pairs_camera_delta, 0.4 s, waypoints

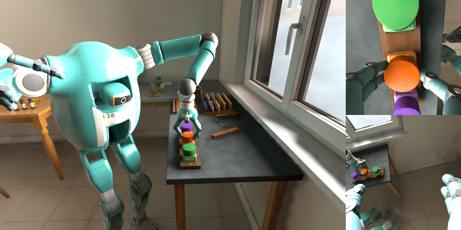R -308 -67 417, 80 56 22, -14 53 -84, 126, tips 0 -75 146, 12 74 147, -12 74 147. L 70 97 861, 5 91 41, -99 -2 15, 46, tips 0 32 145, 12 -31 146, -12 -33 146. Base. Camera 523, -5 -91 -41

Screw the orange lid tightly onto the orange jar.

R: position x=+0 y=+0 z=+0 | L: position x=+3 y=+0 z=-1 rotation rx=-2.2 ry=-40.2 rz=-18.2 grip=-15 thumb thumb_x=+0 thumb_y=-27 thumb_z=-10 index index_x=+0 index_y=+21 index_z=-6 middle middle_x=+0 middle_y=+23 middle_z=-6 | base forward=+0 left=+0 turn_left=+0.0
